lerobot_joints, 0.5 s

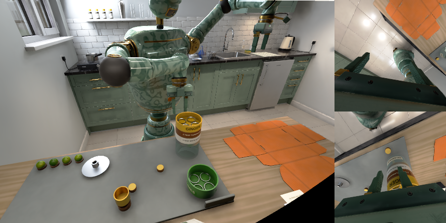R joints 98 33 -98 134 -140 113 -80, 348 -125 1005, 18 -12 -98, 59 81 1, 41. L joints -8 135 18 96 164 -102 49, 424 392 1232, 0 0 -100, 0 -100 0, 110. Torso joints 357. Base. Camera 781 -557 1366, -66 55 -51, 64 77 -2
{"right_j1.pos": 97.9, "right_j2.pos": 33.0, "right_j3.pos": -98.0, "right_j4.pos": 133.5, "right_j5.pos": -139.6, "right_j6.pos": 112.9, "right_j7.pos": -80.1, "right_grip.pos": 38, "left_j1.pos": -8.5, "left_j2.pos": 134.8, "left_j3.pos": 18.0, "left_j4.pos": 96.2, "left_j5.pos": 164.1, "left_j6.pos": -101.5, "left_j7.pos": 48.8, "left_grip.pos": 100, "t1.pos": 357.1, "forward.pos": 0.0, "left.pos": 0.0, "turn_left.pos": 0.0}

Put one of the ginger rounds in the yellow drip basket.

{"right_j1.pos": 88.8, "right_j2.pos": 29.3, "right_j3.pos": -114.0, "right_j4.pos": 130.2, "right_j5.pos": -157.0, "right_j6.pos": 101.1, "right_j7.pos": -77.3, "right_grip.pos": 38, "left_j1.pos": -8.4, "left_j2.pos": 134.8, "left_j3.pos": 18.0, "left_j4.pos": 96.3, "left_j5.pos": 164.1, "left_j6.pos": -101.5, "left_j7.pos": 48.8, "left_grip.pos": 100, "t1.pos": 357.1, "forward.pos": 0.0, "left.pos": 0.1, "turn_left.pos": 0.0}
